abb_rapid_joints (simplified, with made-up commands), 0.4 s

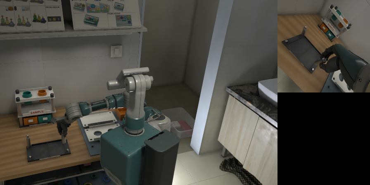R joints 83 27 -91 101 46 -81 83, 584 6 129, 0 0 -100, 100 -9 0, 12, tips 14 33 124, 24 61 125, 6 59 126, -10 43 56, -22 42 50. Torso joints 684. Base. Camera -563 638 1092, 61 -64 -47, -70 -71 7
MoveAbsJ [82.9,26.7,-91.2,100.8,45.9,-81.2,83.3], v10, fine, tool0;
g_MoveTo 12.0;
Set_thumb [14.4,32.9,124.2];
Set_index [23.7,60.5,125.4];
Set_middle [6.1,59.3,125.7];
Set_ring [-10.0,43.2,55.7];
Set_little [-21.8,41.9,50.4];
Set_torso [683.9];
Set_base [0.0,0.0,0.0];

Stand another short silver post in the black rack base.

MoveAbsJ [82.8,12.9,-91.1,85.8,47.6,-73.0,72.8], v300, fine, tool0;
g_MoveTo 0.3;
Set_thumb [14.3,44.9,120.4];
Set_index [23.0,54.1,122.9];
Set_middle [5.8,52.7,122.7];
Set_ring [-10.1,43.4,55.5];
Set_little [-21.3,41.5,51.3];
Set_torso [684.8];
Set_base [0.1,-0.1,0.0];
